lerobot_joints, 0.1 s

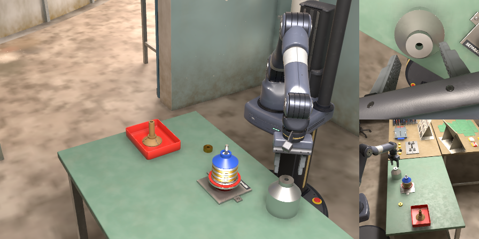R joints -38 49 57 0 73 0, 514 352 160, 0 1 -100, 61 -79 -1, 61. Torso joints 471. Camera 1508 890 990, -60 -61 -52, -72 70 0
{"j1.pos": -37.5, "j2.pos": 49.5, "j3.pos": 56.6, "j4.pos": 0.5, "j5.pos": 73.5, "j6.pos": -0.1, "grip.pos": 55, "t1.pos": 471.0}

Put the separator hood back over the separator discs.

{"j1.pos": -37.5, "j2.pos": 50.4, "j3.pos": 57.8, "j4.pos": 0.5, "j5.pos": 71.5, "j6.pos": -0.1, "grip.pos": 55, "t1.pos": 471.0}
